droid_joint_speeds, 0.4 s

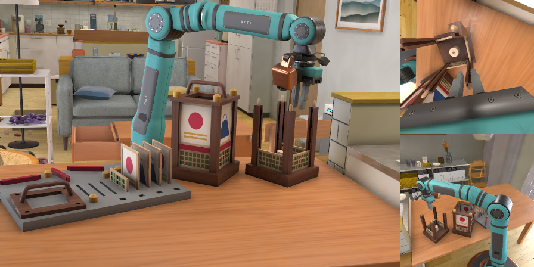R joints -26 5 90 1 88 98, 632 283 252, -5 -1 -100, 95 30 -5, 18. Camera 1846 -696 519, -86 45 -24, 46 89 3

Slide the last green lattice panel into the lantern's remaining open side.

[0.27, -0.11, 0.06, 0.00, 0.02, -0.71, 0.84]
